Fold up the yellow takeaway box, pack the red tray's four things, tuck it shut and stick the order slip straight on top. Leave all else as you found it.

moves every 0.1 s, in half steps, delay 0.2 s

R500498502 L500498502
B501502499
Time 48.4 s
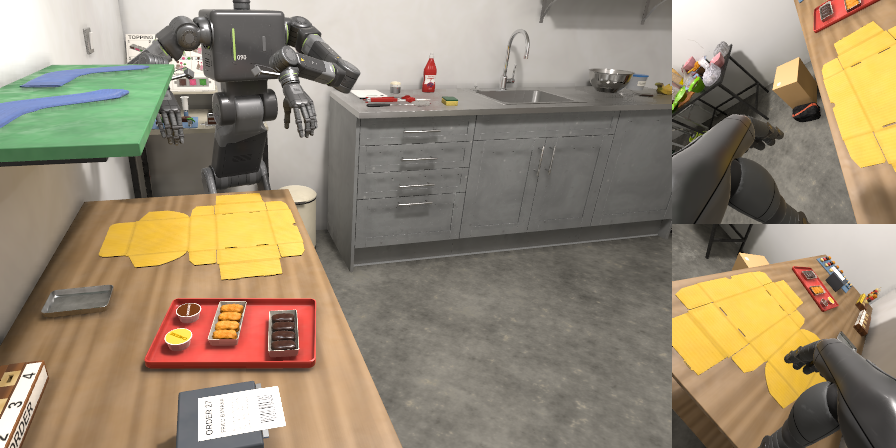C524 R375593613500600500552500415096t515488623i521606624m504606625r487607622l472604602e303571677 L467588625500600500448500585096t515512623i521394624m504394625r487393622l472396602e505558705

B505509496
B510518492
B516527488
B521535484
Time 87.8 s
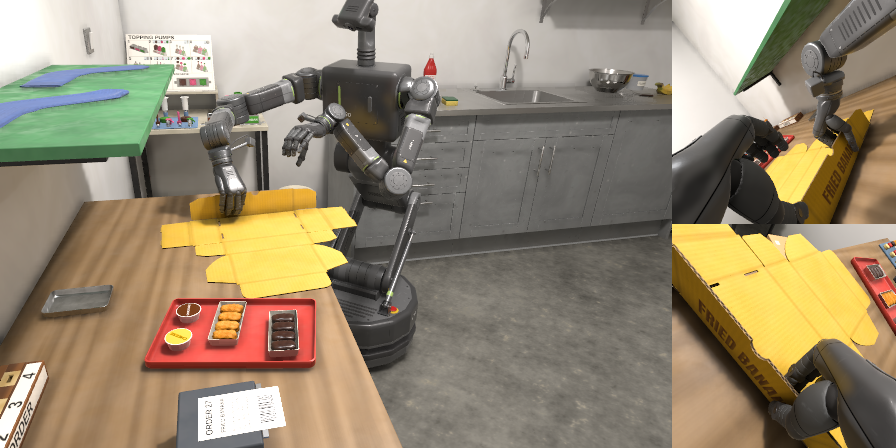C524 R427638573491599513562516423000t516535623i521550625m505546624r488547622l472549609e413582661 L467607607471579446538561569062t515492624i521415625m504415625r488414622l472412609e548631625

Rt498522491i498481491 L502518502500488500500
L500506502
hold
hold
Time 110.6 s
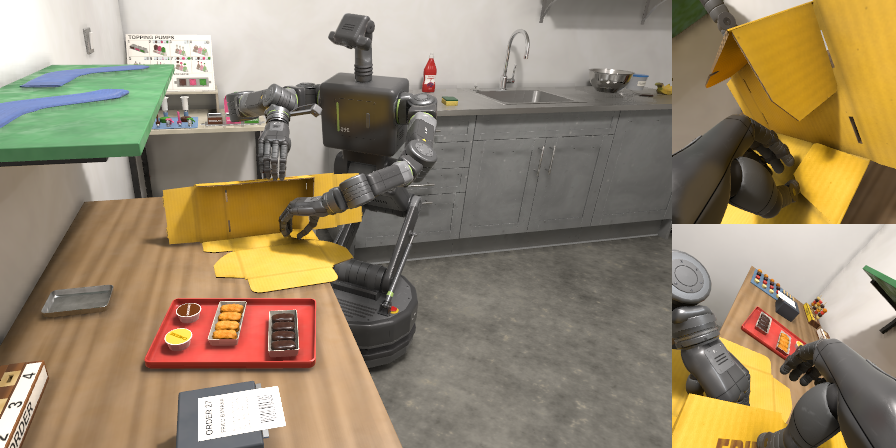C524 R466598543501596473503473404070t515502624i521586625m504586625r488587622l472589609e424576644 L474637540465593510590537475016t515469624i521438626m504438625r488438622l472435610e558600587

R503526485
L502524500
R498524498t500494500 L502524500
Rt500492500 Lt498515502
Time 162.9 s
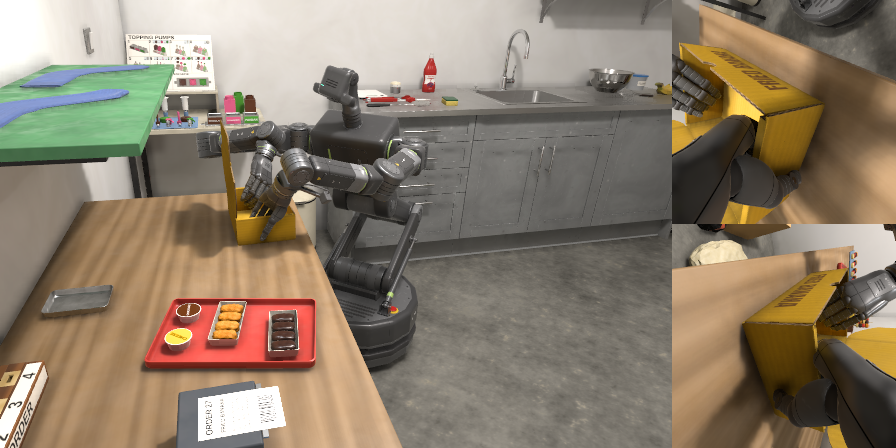C524 R433636594439576479545512412012t517547622i520575625m504573625r487570621l472589609e389613666 L453637537450578463512463408009t522461623i521434624m504438624r488443621l473440609e535610576

R547408518494512491500t498471500i500503500m500503500r500503500l500504498 L541408517508494498500t493521500i500487501l500490500e512456499
R549400518490524476500t499485501i501499500m500498500r500498500e527440465 L549404516518484496500t496509501i500497501r499492500l500494500e511450502
R543402517483538463500t500497501i501497500m500496500r500497500l500498501e522422487 L555410516534472494500t499500501i500504500
R535412519482548455500i500496500m500495500l500498501e516414507 L557422518547460491500i500506500m500499500l500499500
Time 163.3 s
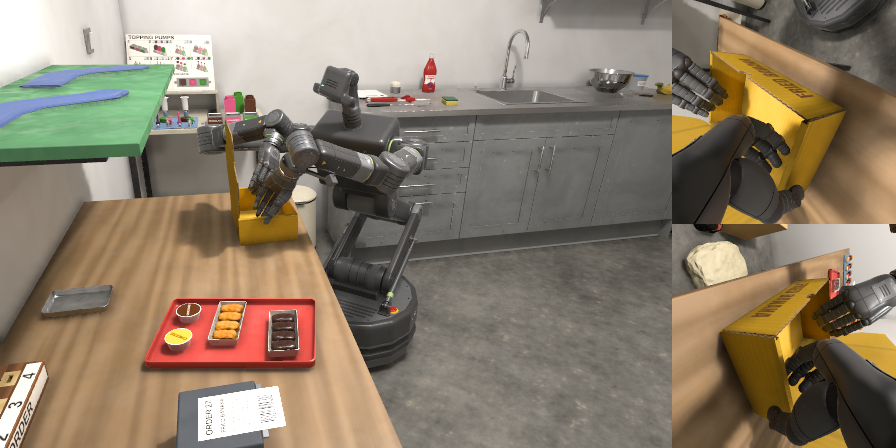C524 R441622596440578480541509409045t515520623i520581625m504579625r487576621l472595607e394603659 L458622540452580464514466407043t516481624i521419625m504429625r488429622l472427609e539601576

R529418520479550451500i500496500m500496500l500497502e515418519 L559432517553456488500i500505500
R529418518478550450500i500495500l500496501e513428522 L559432517553454488500t500499500i500505500e501478504
R527424519479546453500i500495500l500496501e514434524 L559432517553454488500i500503500e519474502
R524438515483540461500l500497501e513448520 L557438518553454490500
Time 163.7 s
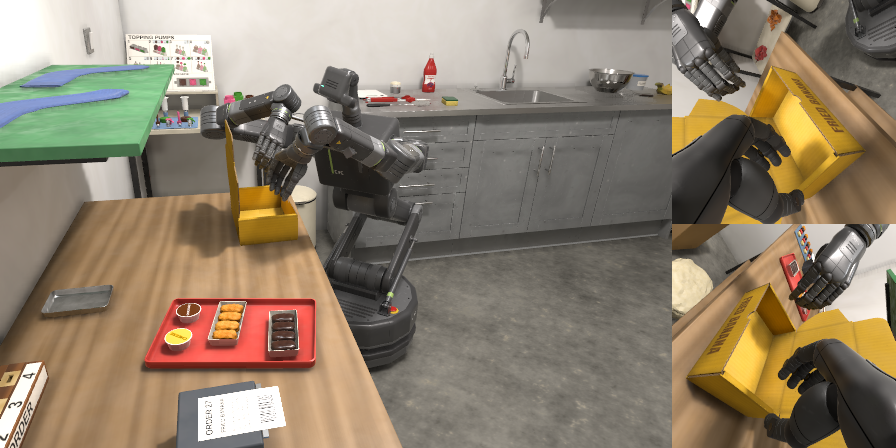C524 R448605600461591485511488401039t515521624i521577625m504573625r487574621l472593608e397587662 L470607543465591479537493407038t515479625i521425626m504427625r487427621l472425609e542594576

R514464509490526476500l500498500 L554446512547458489500
Rl500498499 L544452513539466493500
R500498502500502498500l500498500 L526472508523480495500
Rl499499499
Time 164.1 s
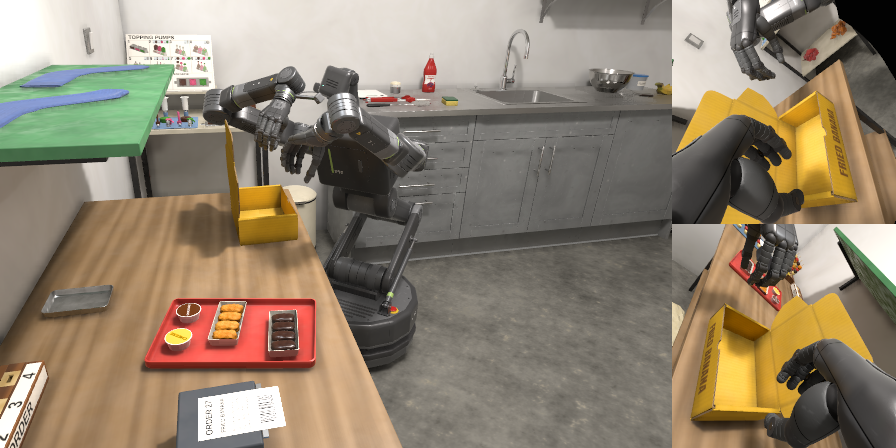C524 R453595602478596483484479404037t515521624i521572625m504573625r487573621l473585610e399579664 L481595547474597502563519425037t515479625i521427626m504427625r487427621l472425609e548592575

Rl500498499 L501498504
Rl499498499
Rl500496500
Rl500495500
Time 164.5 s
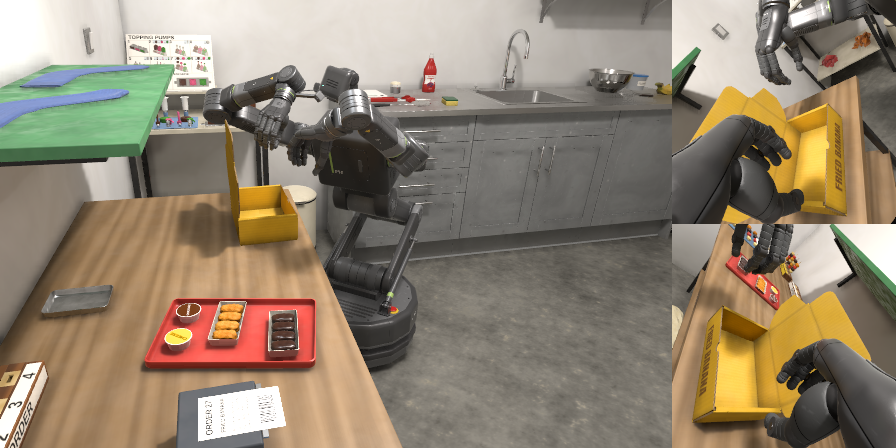C524 R453595602479596483483479404036t515521624i521572625m504573625r487573621l472582609e399579664 L483593548475597508568523430037t515479625i521427626m504427625r487427621l472425609e549591575

Rl501494500
L501502504
Rl500498500
hold
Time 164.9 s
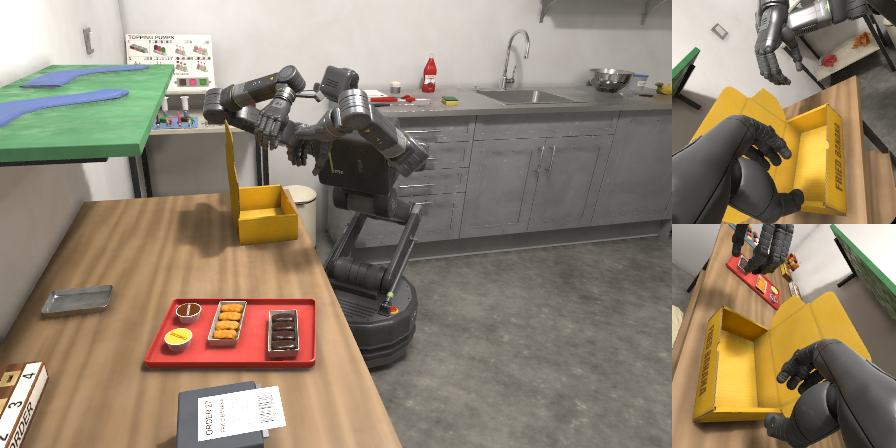C524 R453595602479596483484479404036t515521624i521572625m504573625r487573621l473576609e399579664 L483593548475597507568523430037t515479625i521427626m504427625r487427621l472425609e549592575

hold
R502498502
R503488503e501502494 L503488505e487492507
R503470505498500500500e504496491 L504470507498500500500e479476515
R504452509e506484492 L504450509e472450529
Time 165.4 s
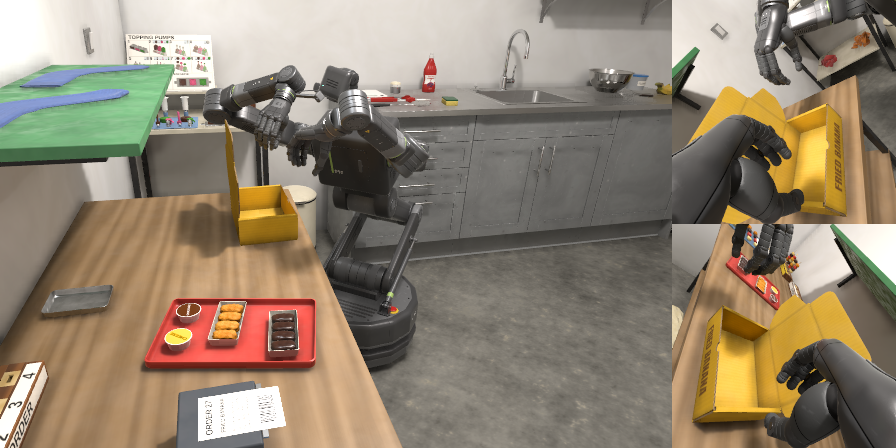C524 R453594602478596483484479404036t515521624i521572625m504573625r487573621l472575609e399579664 L483593548475597508568523430037t515479625i521427626m504427625r487427621l472425609e549592575

R504444509498500500500e511478493 L504442507498500500500e466426540
R503440503e511472493 L501436504e455396555
R500460500e507480496 L500458502e465414547
R500476500e504486499 L501472504e477436536
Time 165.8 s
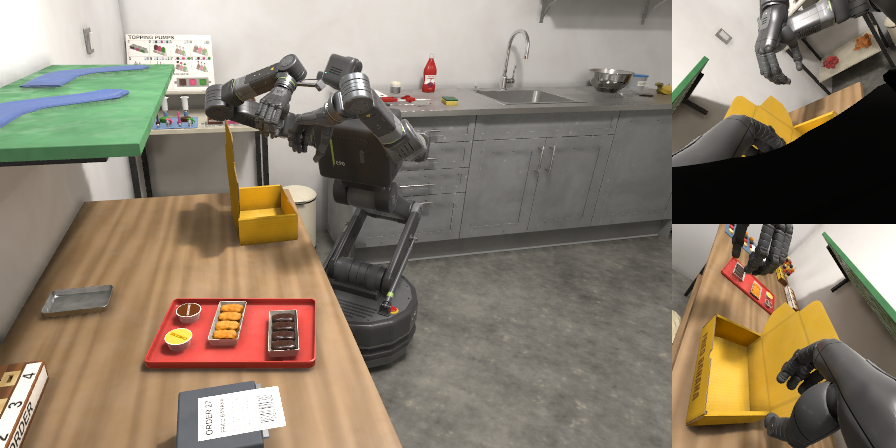C524 R453583603478596481484477404036t515521624i521572625m504573625r487573621l472575609e401575663 L484581549474596507567523430037t515479625i521427626m504427625r487427621l472425609e543577582

R502476500e505486503 L506468507498500500500e488446529
R504470501e505480505 L508450517497500503500e494442530
R503466503e505478505 L512434524494500501500e500438529
R501462504e507476505 L513422530492500502500e506434527
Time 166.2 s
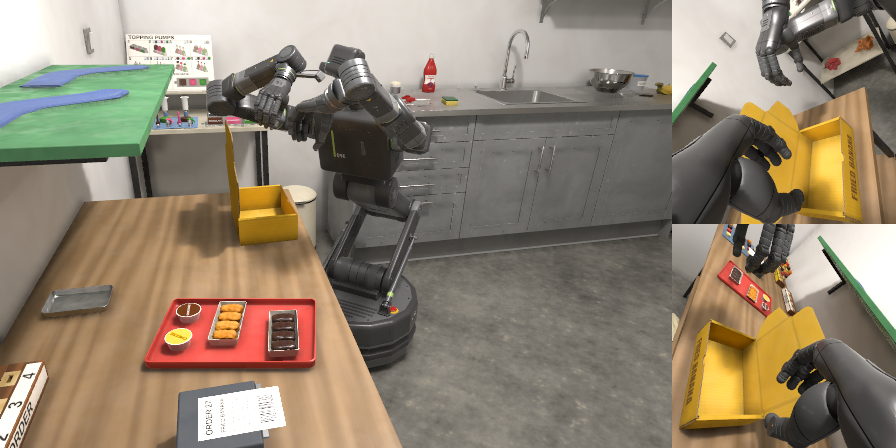C524 R453578603478596481484478404036t515521624i521572625m504573625r487573621l472575609e402571663 L484574550474596506567522430037t515479625i521427626m504427625r487427621l472425609e540564589

R500458500e508474506 L515414529493500504500e509430529
R500460498e508472506 L514416528493500504500e510432526
R500458498e509472504 L515414529493500504500e510430528
R500458498e511476502 L513412530492500502500e510430528
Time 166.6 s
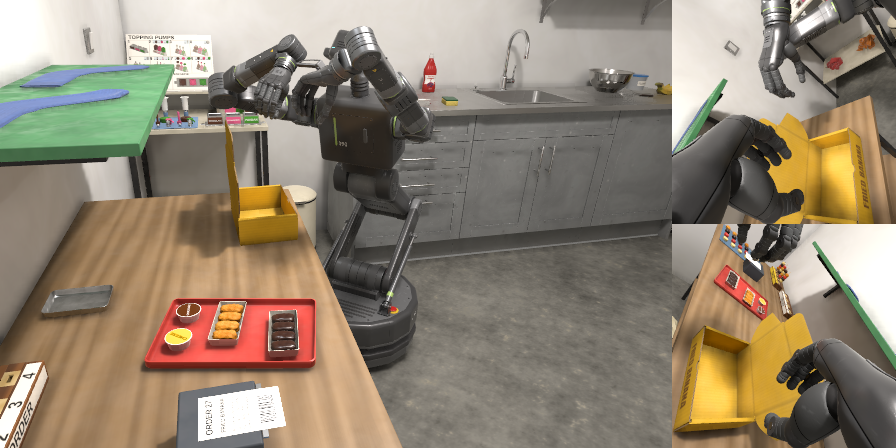C524 R453570603478596481484478404036t515521624i521572625m504573625r487573621l472575609e404565665 L486557555472596501567520429037t515479625i521427626m504427625r487427621l472425609e542550595

R500460498e512478499 L513414530493500504500e510432526
R502468498502500500500e510482500 L512428526e511442520
R502480498e510494498 L508452519496502501500e507460513
R499494496e506508492 Le503484503
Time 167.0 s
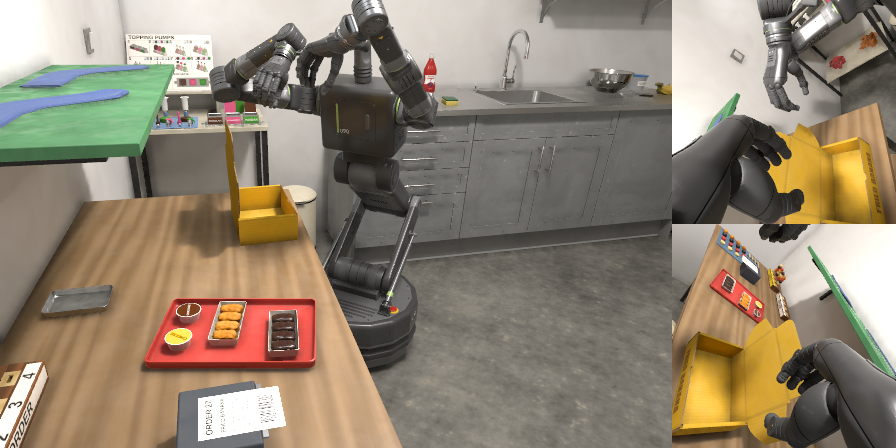C524 R453563602479596482484478404036t515521624i521572625m504573625r487573621l472575609e406560665 L488541560469595496567518428037t515479625i521427626m504427625r487427621l472425609e544536600

Re500512492 L502496502500500500500
Le500504500
hold
hold
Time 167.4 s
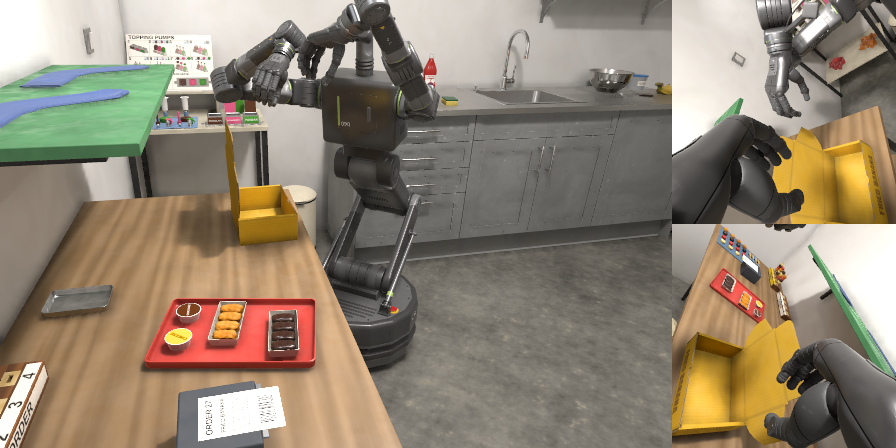C524 R452563601479596483483479404036t515521624i521572625m504573625r487573621l472575609e407562664 L488539560470595496567518428037t515479625i521427626m504427625r487427621l472425609e545534601

hold
R503496503 B502504495
B506514484
B512526470
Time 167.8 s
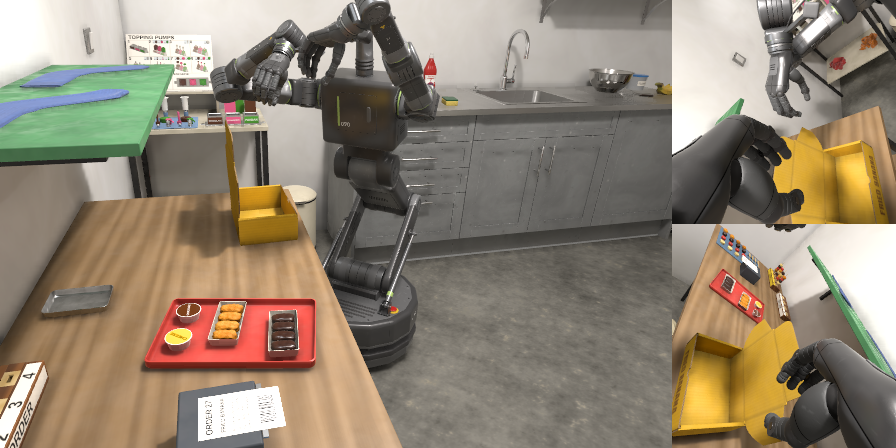C524 R452562602479596482483479404036t515521624i521572625m504573625r487573621l472575609e407561664 L488538560470595496566518427037t515479625i521427626m504427625r487427621l472425609e545534600

L509502496 B517538457
B522547446
B525554438
B528557434
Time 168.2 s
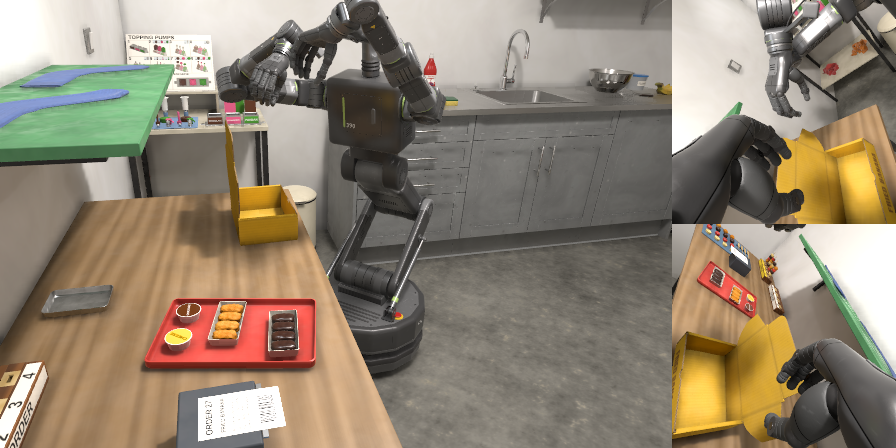C524 R452562599477596485472479406036t515521624i521572625m504573625r487573621l472575609e414561666 L483539553469595499557518420037t515479625i521427626m504427625r487427621l472425609e543535586

B528558433
B527554436
B523548443
B519541453
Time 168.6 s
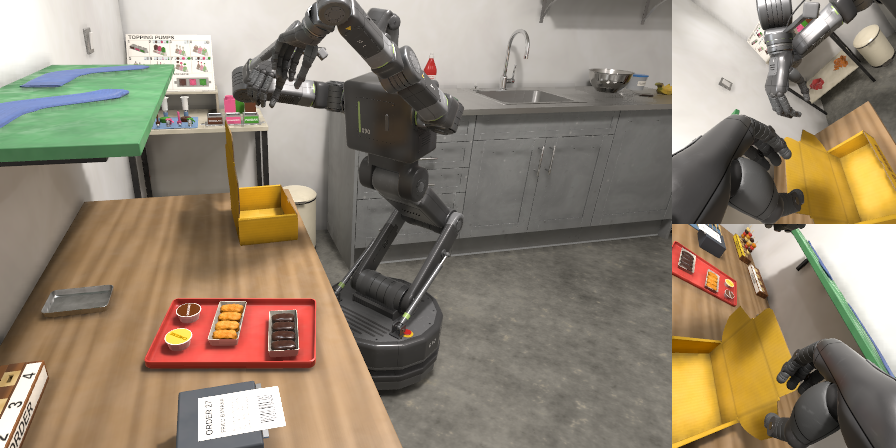C524 R450562593474596490454479414036t515521624i521572625m504573625r487573621l472575609e425562668 L471539543470595506541518410037t515479625i521427626m504427625r487427621l472425609e537535564

B514532464
B509519478
hold
hold
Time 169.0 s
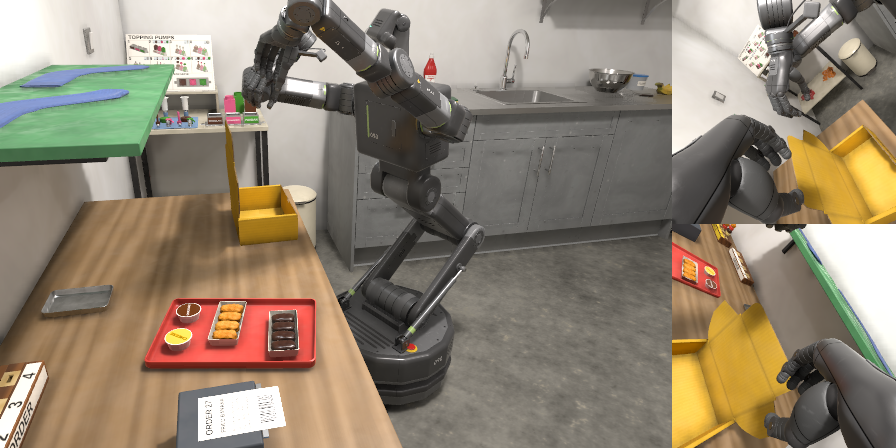C524 R448562590473596493445479419036t515521624i521572625m504573625r487573621l472575609e432561668 L464539537471595509530518407037t515479625i521427626m504427625r487427621l472425609e531534552

hold
hold
hold
hold
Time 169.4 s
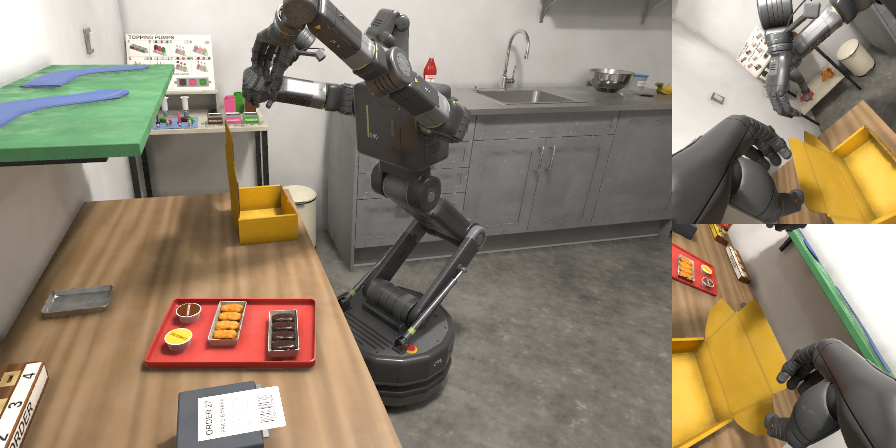C524 R448562592473596492445478419036t515521624i521572625m504573625r487573621l472575609e432561668 L463538540471595508530518406037t515479625i521427626m504427625r487427621l472425609e531534552

hold
hold
hold
B501501498
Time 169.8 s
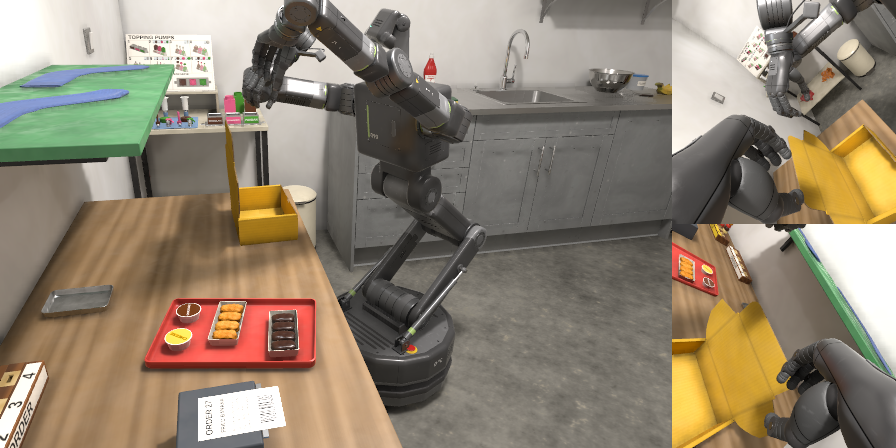C524 R448562591473596493445479419036t515521624i521572625m504573625r487573621l472575609e432561667 L463538538471595509530518406037t515479625i521427626m504427625r487427621l472425609e531534552

B503509490
B508521476
B514535460
B520545448
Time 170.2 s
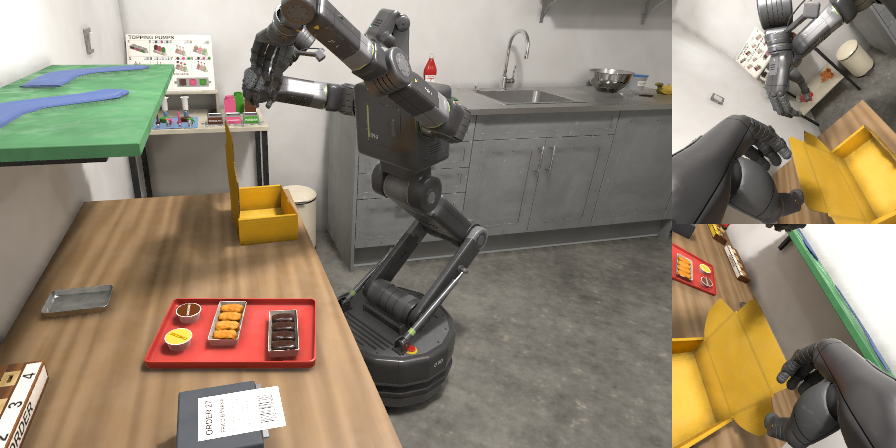C524 R447562593473596493443478421036t515521624i521572625m504573625r487573621l472575609e434561667 L461538540471595509527517405037t515479625i521427626m504427625r487427621l472425609e530534549

B523553439
L502500498 B525557434
B526557433
B525553436
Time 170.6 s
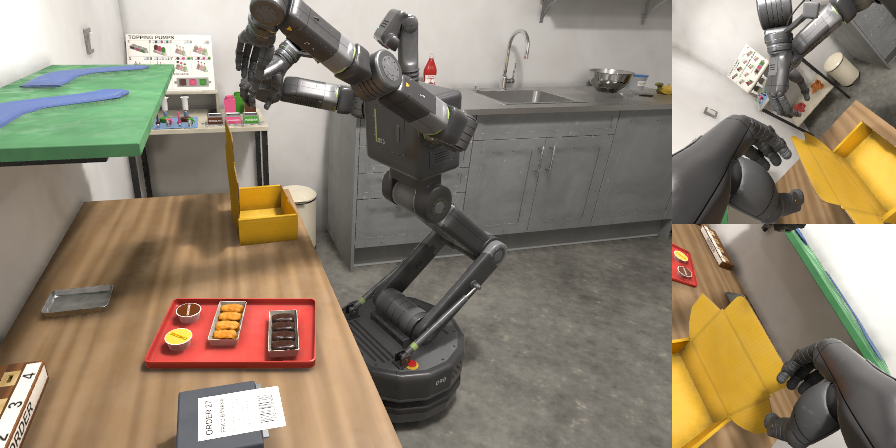C524 R445562588472596498430479432036t515521624i521572625m504573625r487573621l472575609e445561665 L450539533473595515511518402037t515479625i521427626m504427625r487427621l472425609e519535533

B521547444
B517539454
B511528468
B506514483
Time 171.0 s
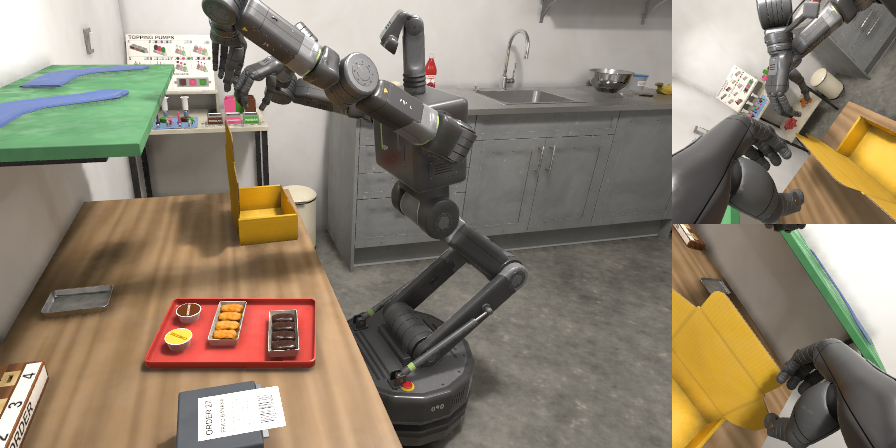C524 R442562585473596503420479444036t515521624i521572625m504573625r487573621l472575609e455561663 L437539530476595519495518402037t515479625i521427626m504427625r487427621l472425609e506535519

hold
hold
hold
hold
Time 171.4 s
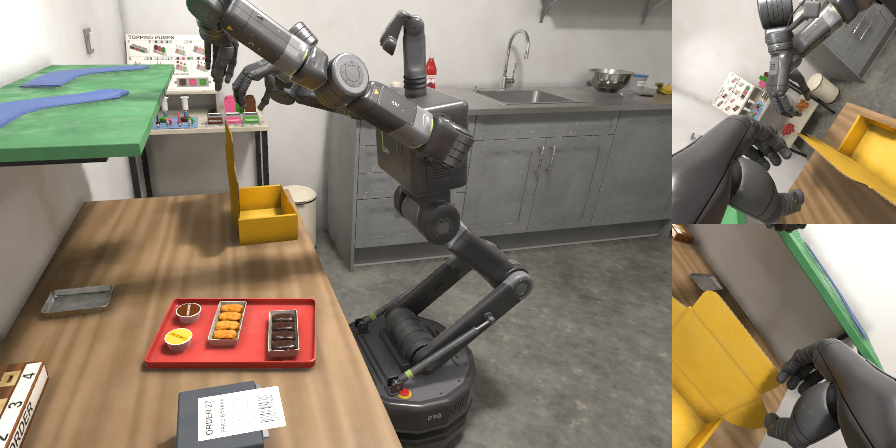C524 R441562586472596504418478447036t515521624i521572625m504573625r487573621l472575609e456561663 L435538532476595519492518402037t515479625i521427626m504427625r487427621l472425609e503534518

hold
hold
R502498500
hold
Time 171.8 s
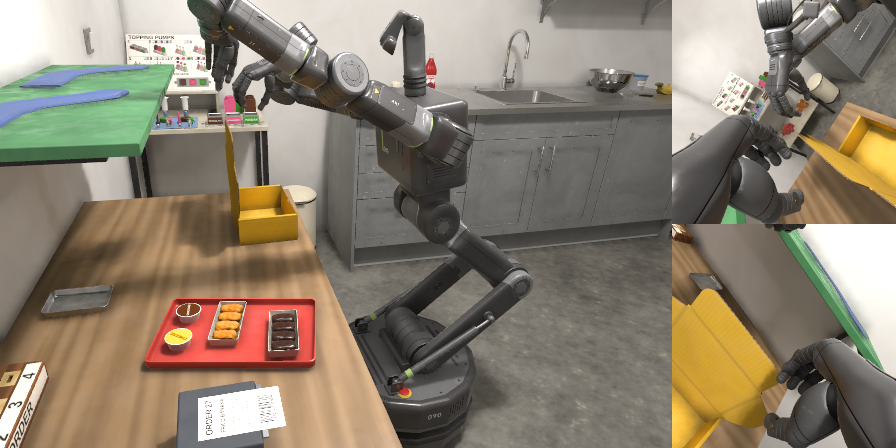C524 R441562586473596504418479447036t515521624i521572625m504573625r487573621l472575609e456561662 L435539531476595519492518402037t515479625i521427626m504427625r487427621l472425609e503535517

hold
hold
R502500502 L504500499
R498508511498500500500e503506522 L505506495500496500500t500506500i500494500m500494500r500494500l500494500
R495516522497498503500e508508543 L512518491500492498500t500511500i500489500m500489500r500489500l501492500
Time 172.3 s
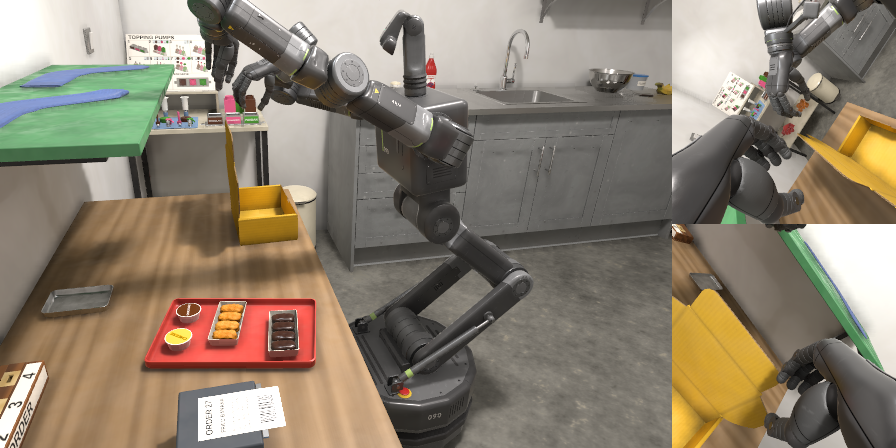C524 R441562586473596504418479447036t515521624i521572625m504573625r487573621l472575609e456562662 L435538531476595519492518402037t515479625i521427626m504427625r487427621l472425609e503535517

R491522531495498503500e511514559 L517528486502488498500t500516500i500484500m500484500r500485501l501488500e494590419
R491522531495498503500e512518555 L520528487502488498500r500488500
R492522530495498503500 L520524487502490498500l500495500
R487530542493496504500 L523534483502486498500l500498500e516556443
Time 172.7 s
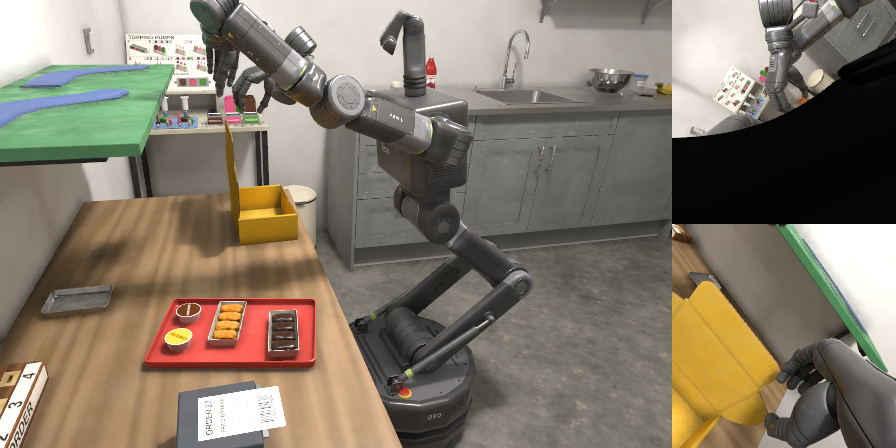C524 R439566590471596501419476447036t515521624i521572625m504573625r487573621l472575609e458564672 L436542529476595518498518402063t515492625i521414626m504414625r487414622l473414609e502550504

R478548564489494505500 L530558471501476496500l499497499e530580424
R470566587485494507500e561582624 L542582460501466494500e547604407
R467576598482492510500 L550592456502462491500e562608412
R464582604482492510500 L555600453502458491500
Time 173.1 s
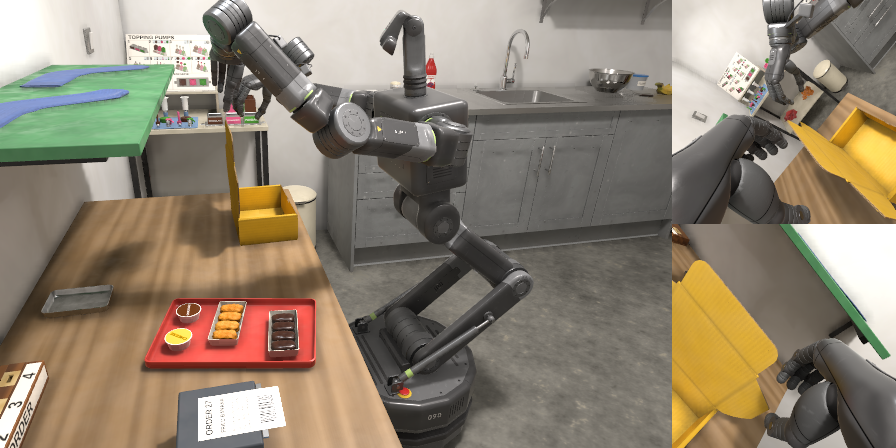C524 R436574600468595494421470446036t515521624i521572625m504573625r487573621l472575609e465574689 L441552525477596515511518402071t515496625i521410626m504410625r487410621l473411609e508565490

R463582607482492510500 L555602451502458491500
R464580604482492510500 L554602449502458491500
R465578598482492510500 L552602447502458491500
R467572591483492508500 L552602447502458489500
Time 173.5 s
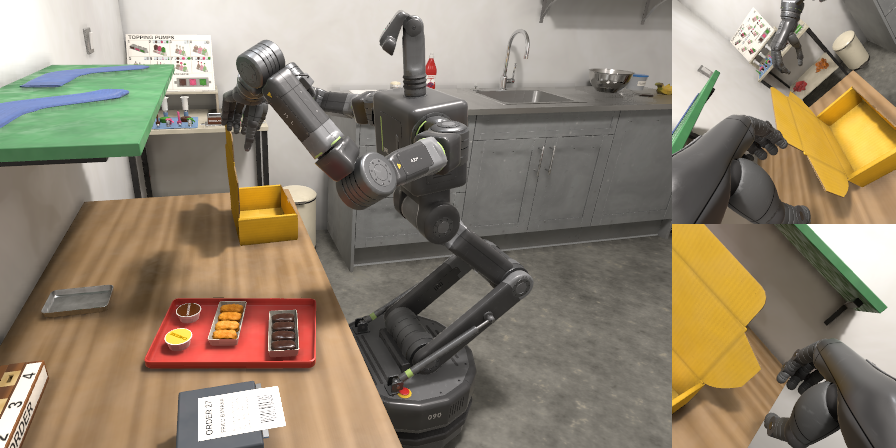C524 R428590620463591481427458446036t515521624i521572625m504573625r487573621l472575609e491581716 L451572515478597510540518410071t515496625i521410626m504410625r487410621l473411609e524585475

R472560578485494507500 L550602448502458489500
R479546560487496507500 L549604444502456489500e608550471
R489524533 L543600435500454492500
R496508511 L532592425500452492500
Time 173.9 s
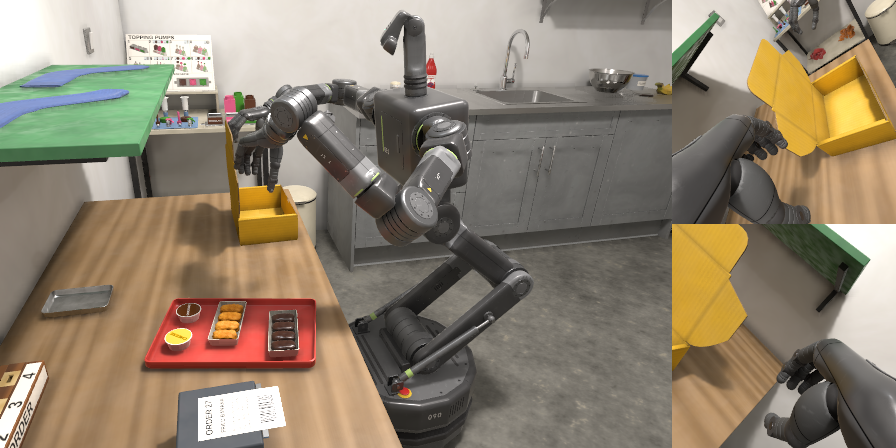C524 R422604637459586470432449448036t515521624i521572625m504573625r487573621l472575609e509572725 L461593504483598505565515426071t515496625i521410626m504410625r487410621l473411609e545596467

L512578409502450489500
L493564397502450489500
L475544387502452489500
L461530384500454490500
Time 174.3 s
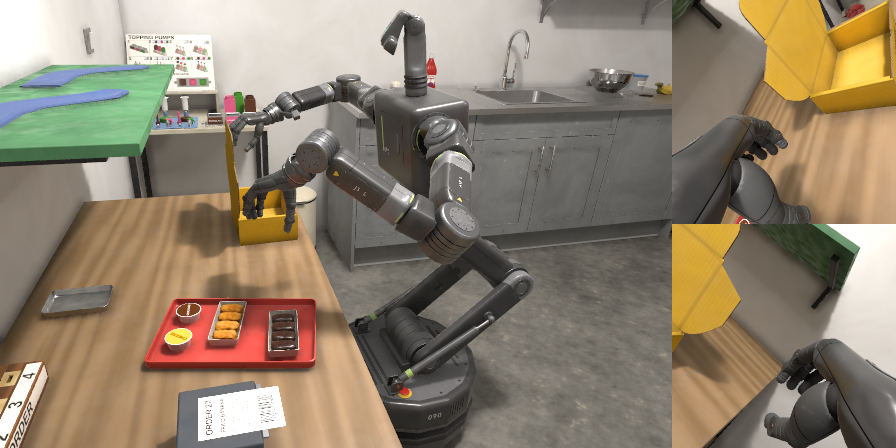C524 R421606640458585468433447448036t515521624i521572625m504573625r487573621l472575609e510572725 L466610488488599501587511452071t515496625i521410626m504410625r487410621l473411609e560599464

L453518381500456492500
L451516384500458492500
L452518388500458492500
L457522399500462492500
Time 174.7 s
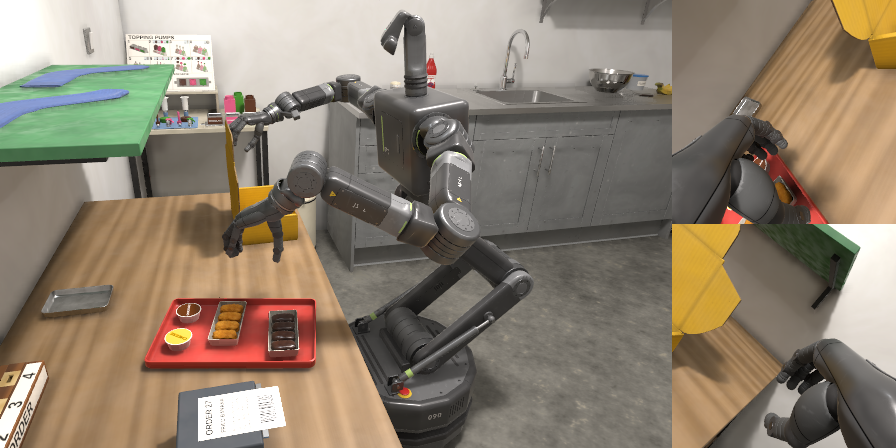C524 R420606640458585468433447448036t515521624i521572625m504573625r487573621l472575609e510572725 L459617465495600500598505481071t515496625i521410626m504410625r487410621l473411609e554599465

L470540429499472494500
L483548459498484498500
L493536485
L497512497
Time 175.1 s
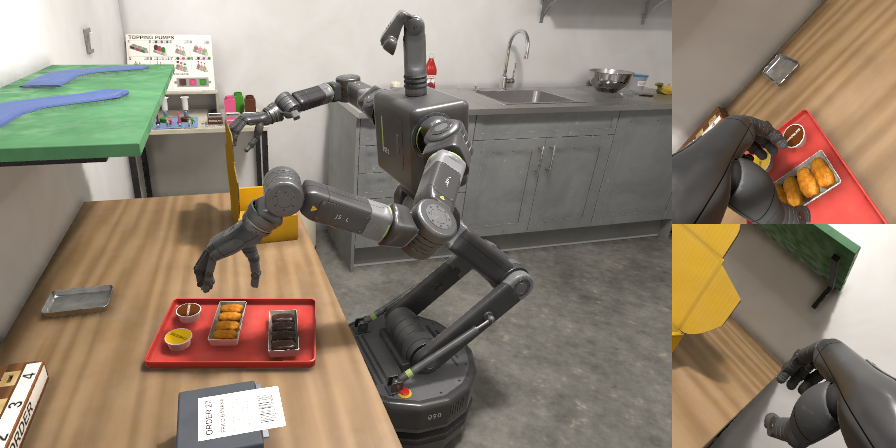C524 R420606640458585468433447448036t515521624i521572625m504573625r487573621l472575609e509572725 L451623447500600500600500504071t515496625i521410626m504410625r487410621l473411609e546599467

hold
hold
hold
hold
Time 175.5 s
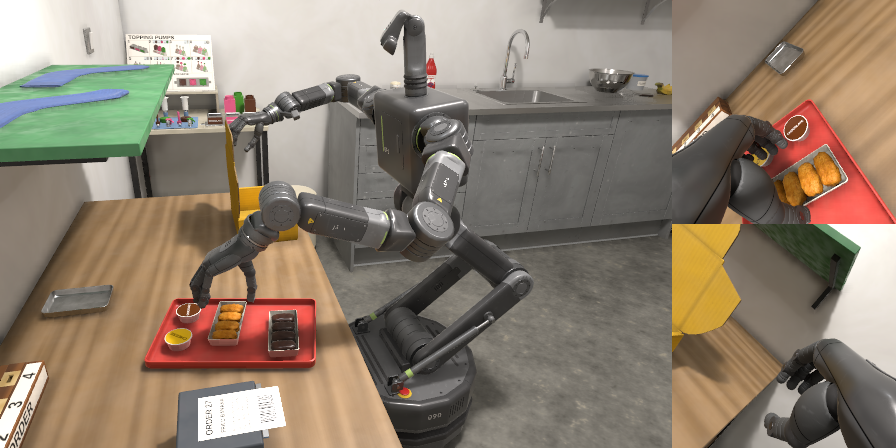C524 R420606640458585468433447448036t515521624i521572625m504573625r487573621l472575609e510572725 L450627446500600499600500506071t515496625i521410626m504410625r487410621l473411609e546600468

L500496502
L500494502
hold
hold
hold
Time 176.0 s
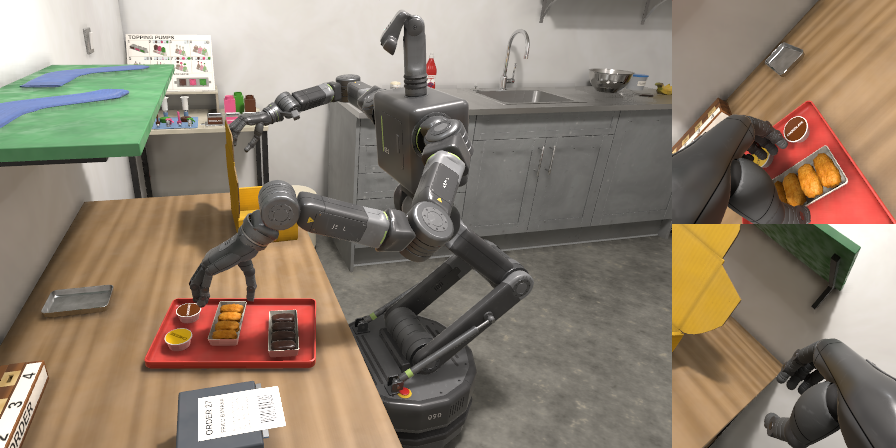C524 R420606640458585468433447448036t515521624i521572625m504573625r487573621l472575609e509572725 L450626446500600499600500505071t515496625i521410626m504410625r487410621l473411609e545600468

L502526500
L502554500
L502566500
L502552500
L502530502
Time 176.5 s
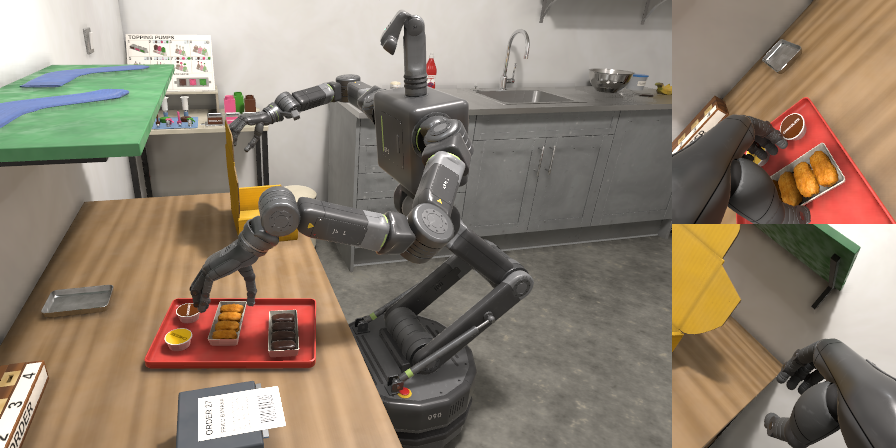C524 R420606640458585468433447448036t515521624i521572625m504573625r487573621l472575609e509572725 L450633446500600499600500505071t515496625i521410626m504410625r487410621l473411609e546603468

L502510502
hold
hold
Lt500495500i500505500m500506500r500506500l500504500
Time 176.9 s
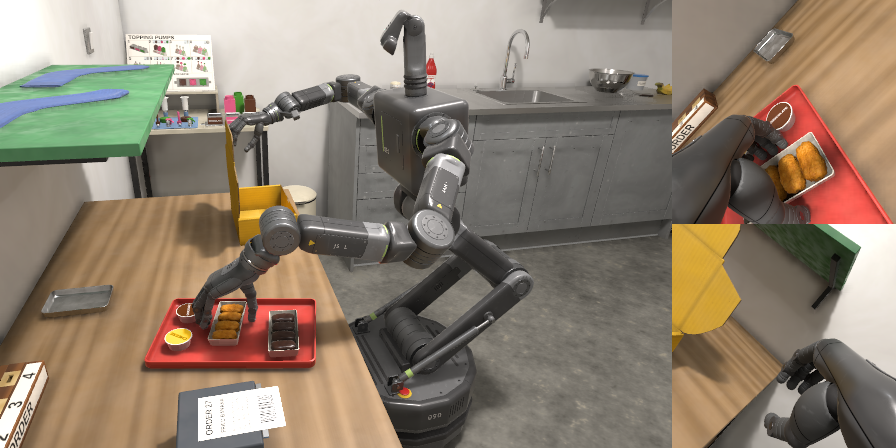C524 R420606640458585468433447448036t515521624i521572625m504573625r487573621l472575609e509572725 L450639446500600499600500505071t515496625i521410626m504410625r487410621l473411609e547605469

Lt500490500i500510500m500511500r500512500l500509500
Lt500489500i500511500m500512500r500512500l500509500
Lt499500500i500501500m501500500r500505500l499502499
Lt500496500i500501500m500501500r500504500l499502499
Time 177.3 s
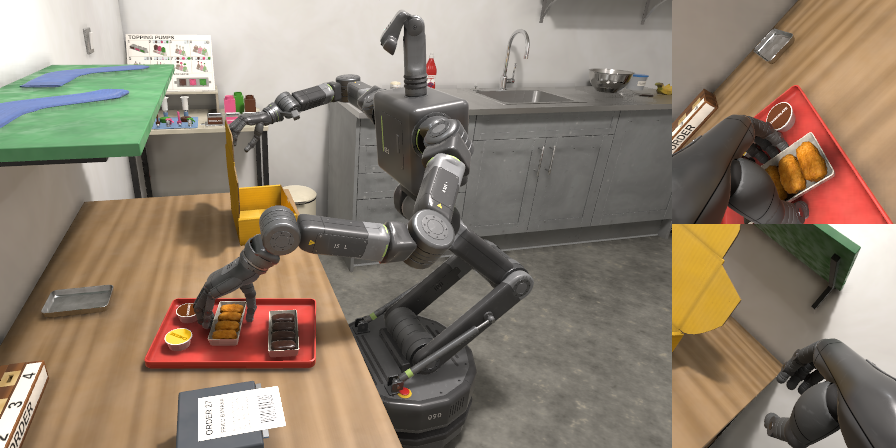C524 R420606640458585468433447448036t515521624i521572625m504573625r487573621l472575609e509572725 L450639446500600499600500505053t515488625i521419626m504420625r487420621l473420610e547605469

Lt500495500i500501500r500501500
hold
Lt500494499i500503499m500503499l500502500
Li500504499l500502500
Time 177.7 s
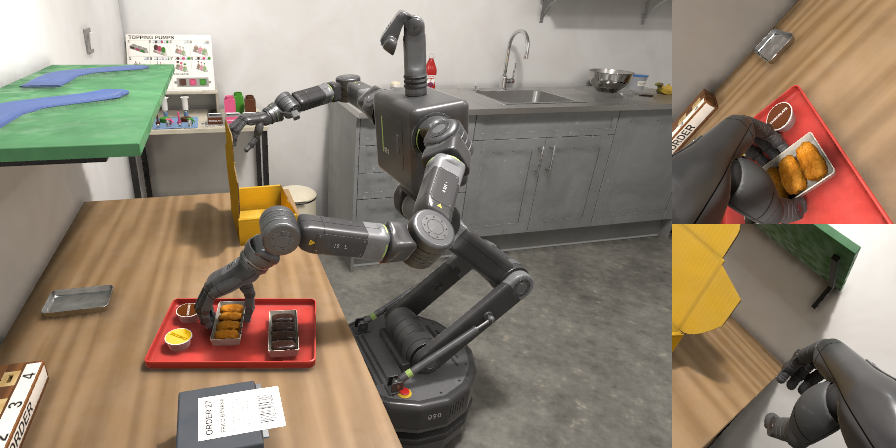C524 R420606640458585468433447448036t515521624i521572625m504573625r487573621l472575609e509572725 L450639446500600499600500505052t515487625i521420626m504420625r487421622l472422609e547605469

Lm500503500
Li500503500
Lt500494500
hold
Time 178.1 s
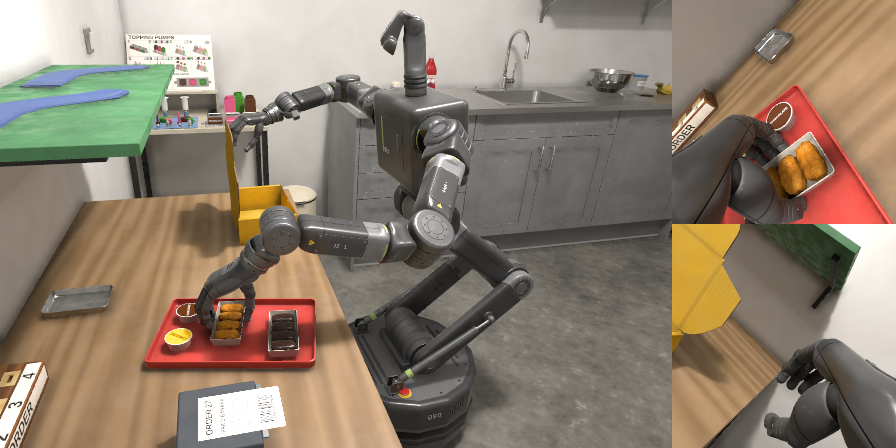C524 R420606640458585468433447448036t515521624i521572625m504573625r487573621l472575609e509572725 L450639446500600499600500505051t515486624i521421625m504421625r487421621l472424609e547605469

hold
L502470500
L502442502
L507410513500504500500e499464488
L513400532502510500500
